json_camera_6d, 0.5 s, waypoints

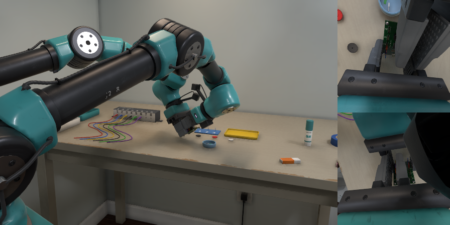R 70 38 1195, -62 43 66, 65 -19 73, 12. L 68 70 1224, 43 89 -17, -66 18 -73, 39. Camera 398, 1 -97 -23
{"right": {"position": [0.070, 0.038, 1.195], "rotation": [-0.435, -0.885, 0.162, 0.653, -0.187, 0.734], "gripper": 0.012}, "left": {"position": [0.068, 0.070, 1.224], "rotation": [0.618, -0.425, -0.661, -0.660, 0.177, -0.730], "gripper": 0.039}}

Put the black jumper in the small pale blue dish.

{"right": {"position": [0.068, 0.035, 1.196], "rotation": [-0.435, -0.885, 0.163, 0.653, -0.187, 0.734], "gripper": 0.000}, "left": {"position": [0.068, 0.070, 1.224], "rotation": [0.618, -0.425, -0.662, -0.660, 0.177, -0.730], "gripper": 0.001}}
